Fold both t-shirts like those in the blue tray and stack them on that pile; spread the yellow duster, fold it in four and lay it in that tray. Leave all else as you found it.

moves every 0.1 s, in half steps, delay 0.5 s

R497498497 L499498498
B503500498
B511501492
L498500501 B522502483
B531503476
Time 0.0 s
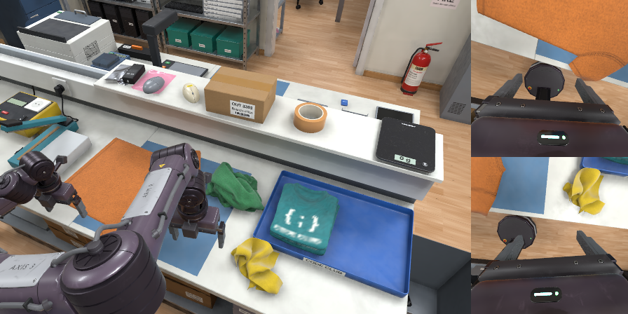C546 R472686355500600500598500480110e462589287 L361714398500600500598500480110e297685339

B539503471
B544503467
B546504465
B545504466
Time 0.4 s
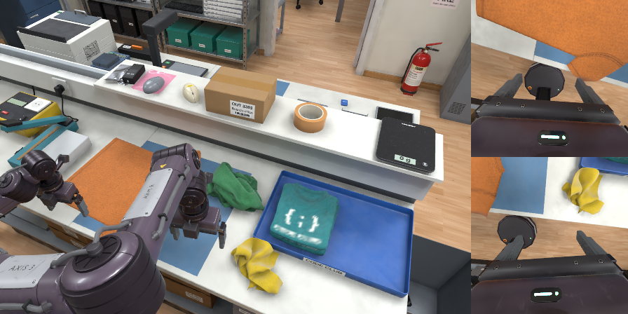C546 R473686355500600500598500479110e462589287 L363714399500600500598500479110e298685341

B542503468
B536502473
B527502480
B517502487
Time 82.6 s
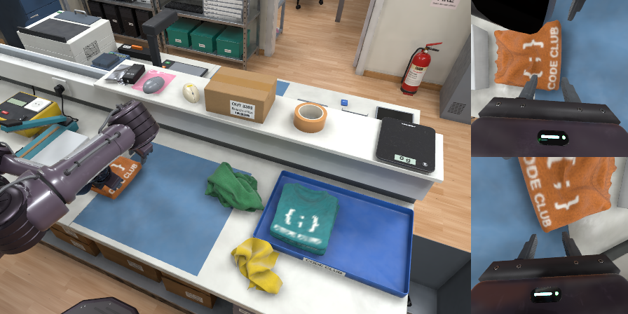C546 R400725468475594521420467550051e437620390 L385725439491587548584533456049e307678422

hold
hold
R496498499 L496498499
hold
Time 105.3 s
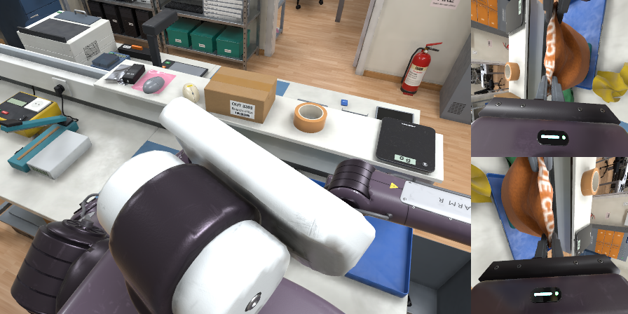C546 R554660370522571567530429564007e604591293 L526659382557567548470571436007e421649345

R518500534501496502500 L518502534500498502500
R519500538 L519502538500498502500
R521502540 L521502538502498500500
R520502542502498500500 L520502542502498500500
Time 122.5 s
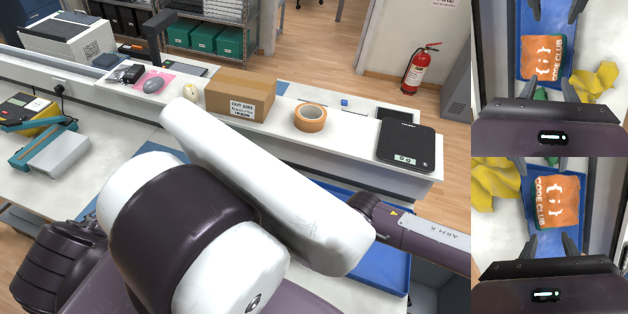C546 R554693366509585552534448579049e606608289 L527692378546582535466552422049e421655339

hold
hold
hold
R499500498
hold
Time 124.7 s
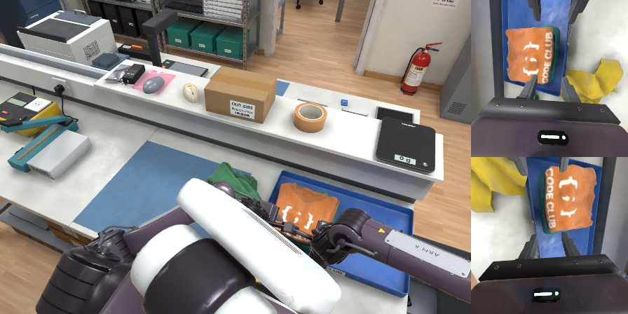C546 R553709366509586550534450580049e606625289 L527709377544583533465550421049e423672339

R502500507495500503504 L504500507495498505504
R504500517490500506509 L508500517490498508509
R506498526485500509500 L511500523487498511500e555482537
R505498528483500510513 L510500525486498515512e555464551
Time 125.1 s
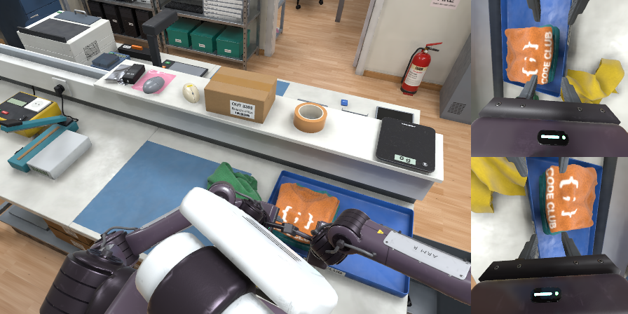C546 R553709366509586550534450580049e606627289 L527709377545583533465550421049e424675340

R507498531481500510500 L511498528483498516500e552442563
R508498533479498509503 L513498530481498516504e548422570
R508498535479498509500 L512498534481496516500e545414565
R508498535481500512500 L512498534480496513500e549418552
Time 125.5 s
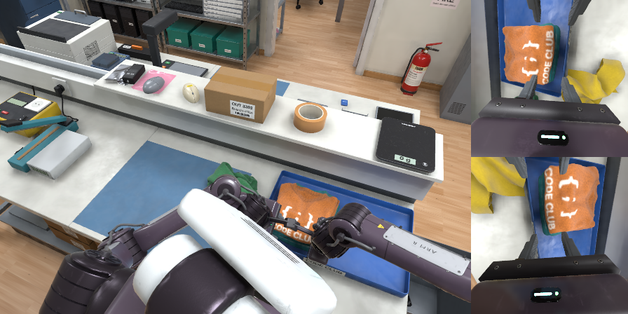C546 R554710368506589546536455582050e606626290 L528710380541586529464545418056e429675342

R508498533481502510500 L512496532481498512500e553430534
R509500531482500508500 L511498530483500510500e558440523
R510506532483500508500 L513506530483500510500e564444515
R512514532483500508500 L514514533483500508500e573450506
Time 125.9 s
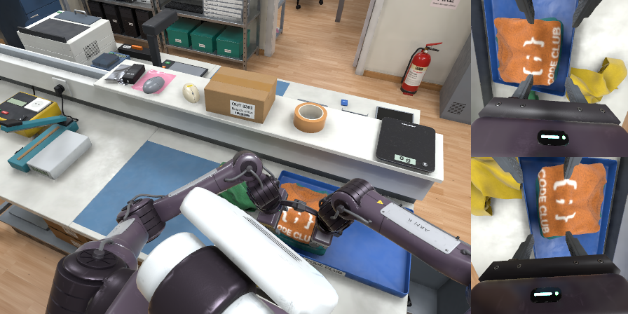C546 R556710376499595531538471588065e601625296 L531710387530594518461529413065e440663354

R513524530484500506500 L515522531484500506500e580456496
R512530526486500505500 L510528525486500505500e582464486
R509532513493500502500 L504530516e564482485
R503530503 L499530504500500502500
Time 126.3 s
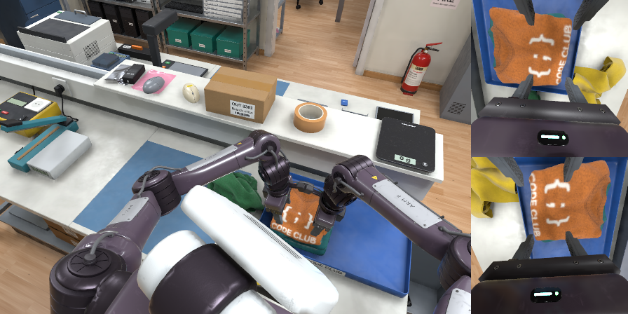C546 R558710384492598517540487591065e593624305 L534710394521598504460513409065e450647363

R501532496 L497532495
R498534493500500500500 L498534493
R500530494 L497532495
R500522494 L497524495
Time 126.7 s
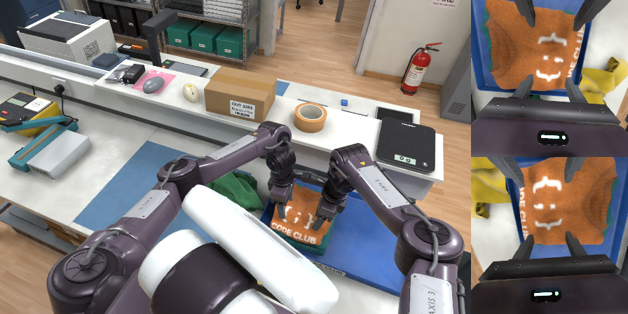C546 R561716391487599506540500592065e578626314 L537716401516598493460500408065e466638363

R500512494 L497512495
hold
L495498495
L495498495
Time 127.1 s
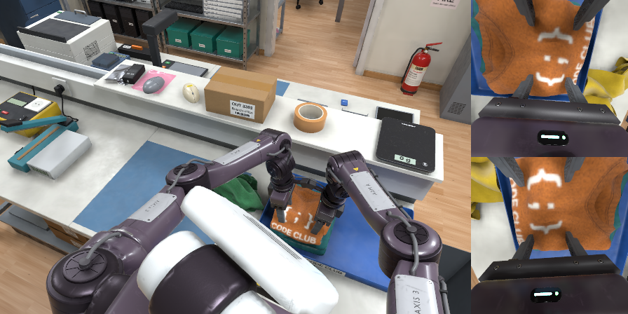C546 R561724391487599505540500592065e572630316 L537723402516599493460500409065e470639361

hold
hold
R500498492 L498498493
R499498489 L496498491
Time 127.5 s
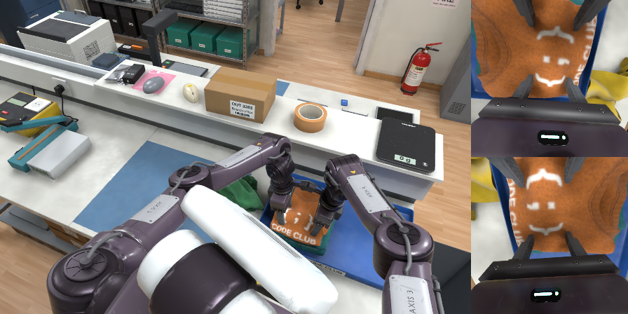C546 R561726392487599506540500592065e570632317 L537726402516599493460500408065e472640360

R499498489
hold
hold
hold
hold
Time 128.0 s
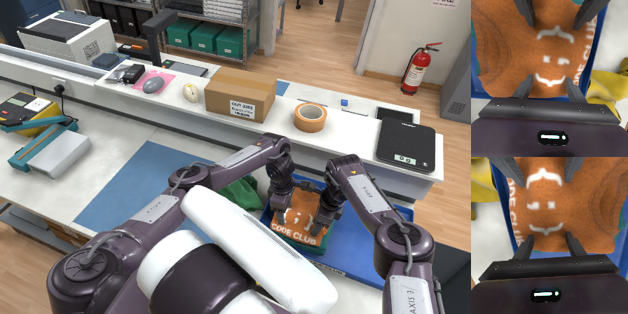C546 R561726391487599506540500592065e570632317 L537726402516599493460500408065e471640360

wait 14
R500502492 L497502495
R500506492 L497506495
R500508492 L498506493
R498506493500500500504 L498506493500500500504
R496504491 L496504493
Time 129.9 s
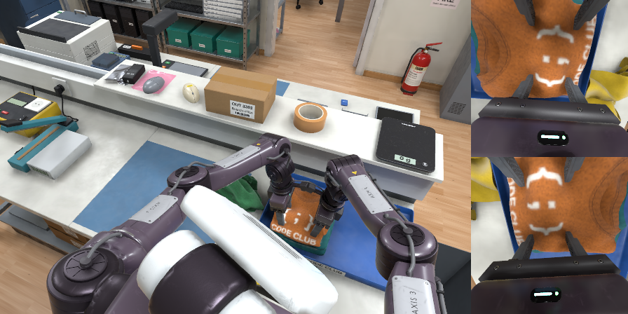C546 R561726391487599506540500592065e571632316 L537726402516599493460500408065e471641360

R496502491500500500511 L494502490500500500510
R497502489 L495502488
R497500489500500500506 L495502488498500500515
R497500487 L494500490
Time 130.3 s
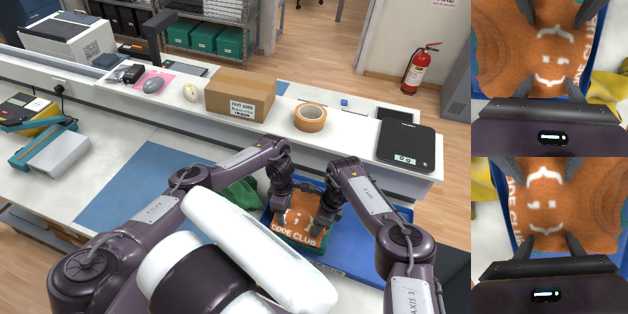C546 R561727391487599506540500592065e571633316 L537727402516599493460500408065e471641360

R497500489 L495500488
R496500491 L494502490
hold
hold
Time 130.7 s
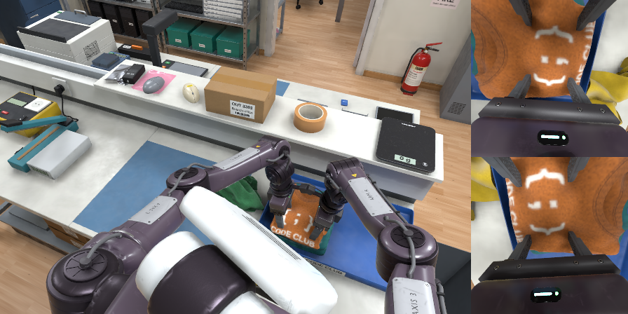C546 R561728390487599506540500592080e572633316 L537727401516598494460501408080e470641360

hold
hold
R498486491 L496488493
R498474491 L496474493
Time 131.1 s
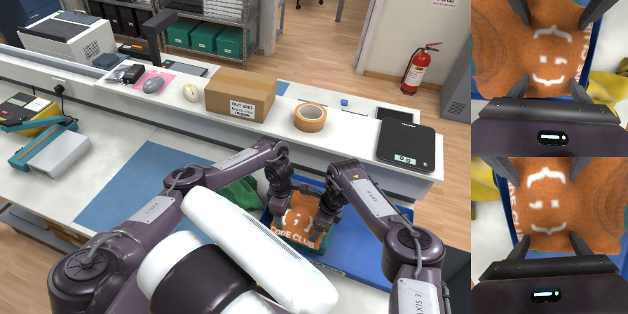C546 R560728390487599506540499592081e574633315 L537728400516598493460500408081e468642360

R498462493 L496462493
R498456493 L498458493
R496454491502500499500 L496456491504500499500
R493456486507500498500 L495454488507498498500e470486513
R493454480512500495500 L490452481512500495500e449480520
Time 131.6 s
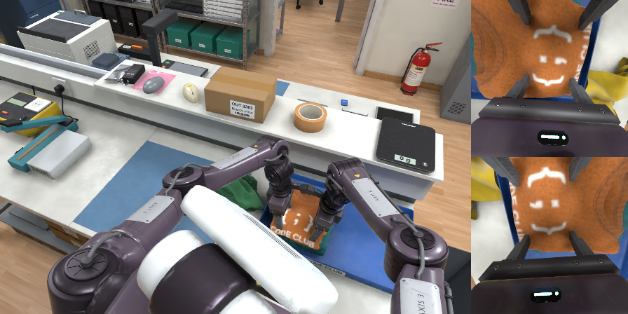C546 R560726389487599506540500592081e575633315 L536726400516598493460500408080e468642361

R490450473517500492500 L488448474518500492500e437478521
R486448467521500491500 L484450467521500491500e431474517
R484450465525500490500 L484450465523500489500e436466515
R484456465525500490500 L485456463523500489500e442468510
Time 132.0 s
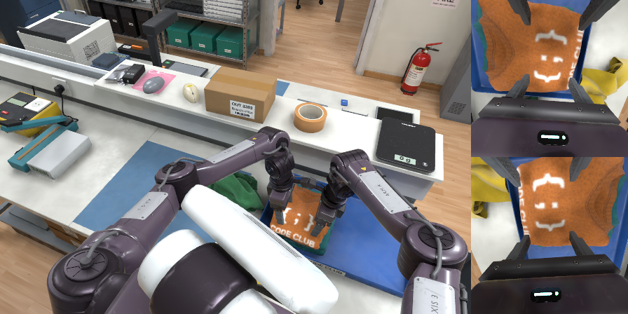C546 R560718389487599507540499592081e580628313 L536718399517598494460502408080e464640363

R485458469523500489500 L488458466521500489500e453480505
R488464474519500490500 L489466472519502490500
R491474477514500493500e517490482 L491474479516502494500
R493486486509500496500e511488490 L495484486509500496500
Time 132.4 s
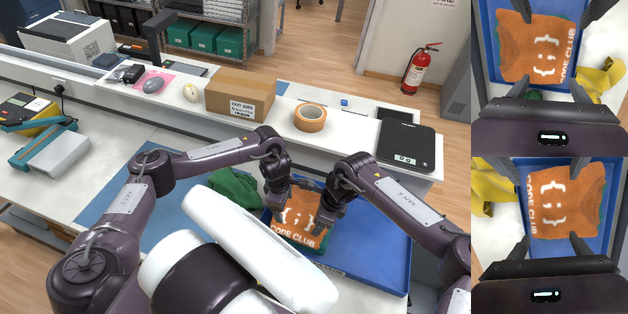C546 R558707383494597521539483590081e593624305 L533706394523597509461518410080e449635367

Re500494500
hold
hold
R499498498
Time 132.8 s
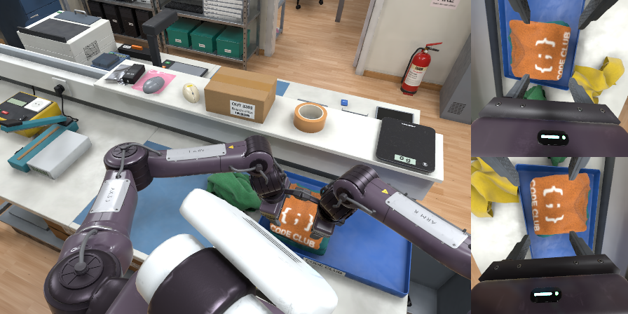C546 R555698377501593537537465586081e602622296 L531698387530592525462535414080e437630368

hold
R498496500 L499498498
R500496502 L500498500
hold
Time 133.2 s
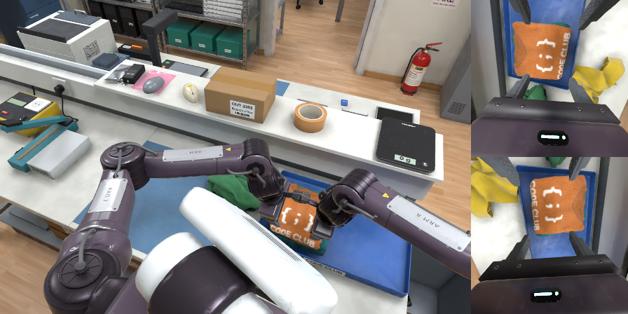C546 R555697376502592540537462585081e603620295 L530697386531591527463538415080e436630368

hold
hold
hold
B500501500
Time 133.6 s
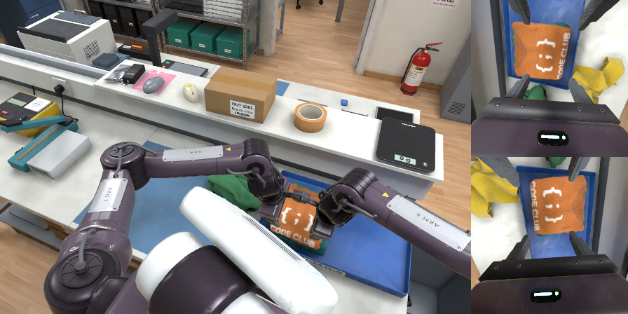C546 R554697376502592540537462585081e603620295 L530697386531591527463537415080e436630368

B500507500
B501515500
B502524501
B503533501
B504541501
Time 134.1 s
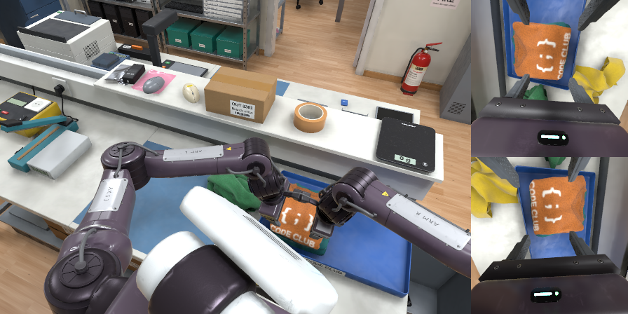C546 R554697376502592540537462585081e603620295 L531697387531591527463537415080e436630368

B504547502
B504552502
B504556501
B505559501
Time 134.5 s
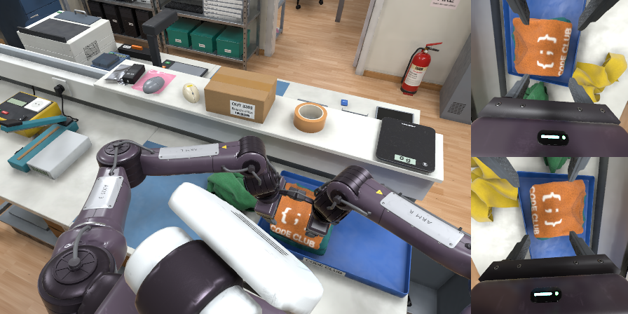C546 R550697379502592540537462585081e597620298 L526697389530591527463538415080e430630371

B505561502
B505562502
B505562502
B505560502
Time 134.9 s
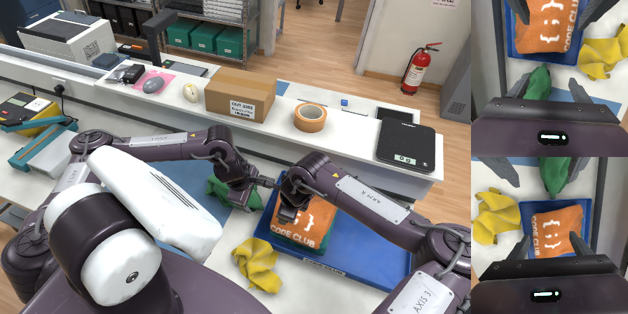C546 R534697388502592540537462585081e579620309 L510697398530591527464537415080e412630381

B504557502
B504553502
B504548502
B503541501
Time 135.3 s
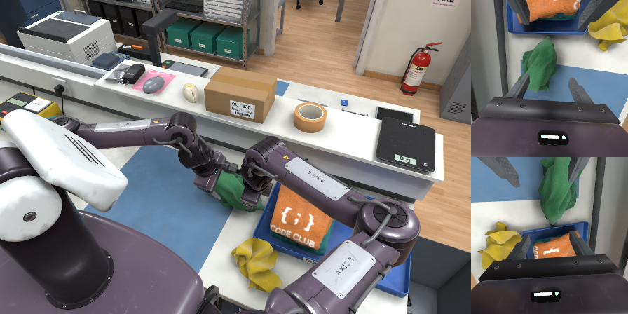C546 R507697403502592540536462585081e556620322 L483697413530591527464537415080e388630393

B502534501
B502527501
B502518500
B501509500
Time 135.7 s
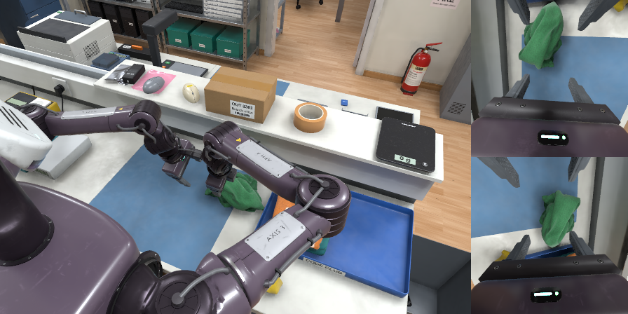C546 R486697414502592540536462586081e533620335 L462697424530591527464537414080e365630405

hold
hold
hold
hold
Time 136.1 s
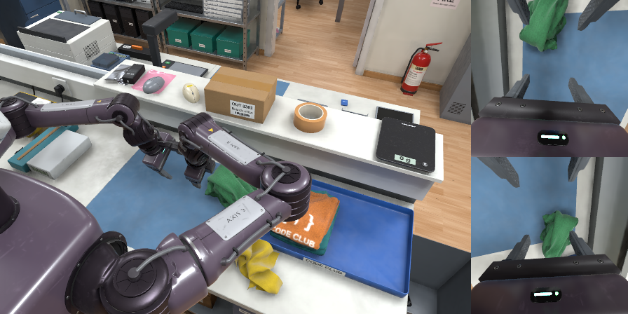C546 R469697423502592540535462586081e519620342 L445697433530591527465537414080e351630412

hold
R513500499498500500497 L479492495497500495497
R533502498494502500500 L461486490492500492500
R546502497491502502500 L448482485488500489500
